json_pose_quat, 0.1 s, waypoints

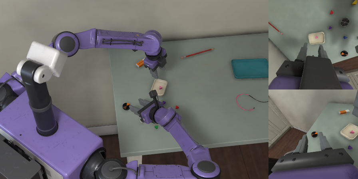R 470 -35 82, 16 86 -48, 98 -18 0, 40. L 649 -12 116, 19 -8 -98, -98 1 -20, 40. Camera -395 -695 1575, 49 38 -79, 62 -79 0
{"right": {"position": [0.470, -0.035, 0.082], "rotation": [0.326, -0.661, -0.550, -0.393], "gripper": 0.040}, "left": {"position": [0.649, -0.012, 0.116], "rotation": [0.040, -0.698, 0.708, -0.099], "gripper": 0.040}}

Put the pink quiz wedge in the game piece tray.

{"done": true}
